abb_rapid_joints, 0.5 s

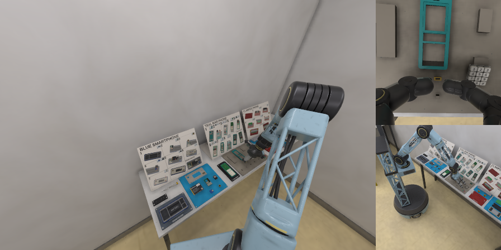R joints 41 37 2 109 22 27 10, 608 -389 849, 23 5 -97, 37 -93 4, 13, tips 0 -19 158, 30 121 160, 0 17 160, -30 124 158. Torso joints 465. Base. Camera 27 189 1635, 82 -13 -56, -16 -99 0
MoveAbsJ [41.1,37.2,1.7,108.9,21.5,27.0,9.6], vmax, fine, tool0;
g_MoveTo 12.7;
Set_thumb [0.0,-19.4,157.7];
Set_index [30.3,120.8,160.5];
Set_middle [0.0,16.6,159.7];
Set_ring [-30.3,123.5,157.9];
Set_torso [464.7];
Set_base [0.0,0.0,0.0];

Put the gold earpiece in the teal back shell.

MoveAbsJ [29.0,40.0,-8.6,102.5,9.8,37.5,25.1], vmax, fine, tool0;
g_MoveTo 11.6;
Set_thumb [0.0,-18.4,157.7];
Set_index [30.3,125.0,156.5];
Set_middle [0.0,17.3,159.7];
Set_ring [-30.3,124.3,157.1];
Set_base [0.1,0.0,0.0];
